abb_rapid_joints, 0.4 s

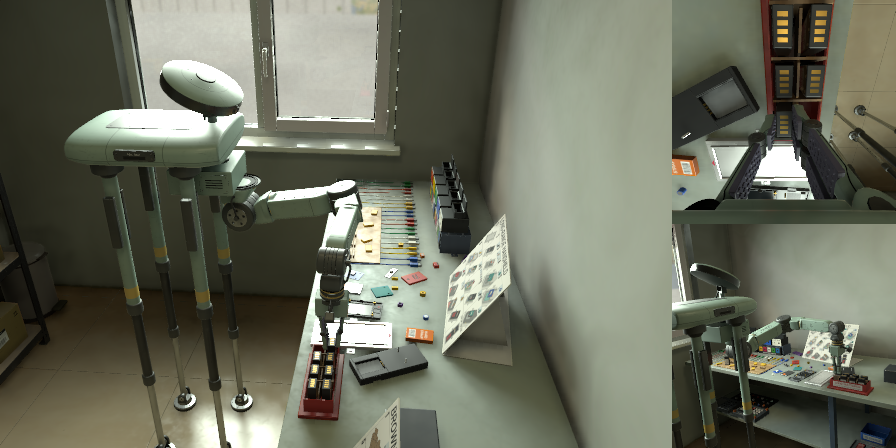R joints 8 104 92 91 75 88 -6, 554 -442 864, 0 0 -100, -100 3 0, 19. Torso joints 609. Base. Camera 639 -1603 1809, -6 89 -46, 100 6 0
MoveAbsJ [7.5,104.5,92.3,90.5,75.3,87.6,-6.0], vmax, fine, tool0;
g_MoveTo 19.5;
Set_torso [609.2];
Set_base [0.0,0.0,0.0];

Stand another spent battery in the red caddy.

MoveAbsJ [7.5,103.9,92.8,90.8,75.9,87.0,-6.1], vmax, fine, tool0;
g_MoveTo 14.7;
Set_base [0.1,-0.1,0.0];
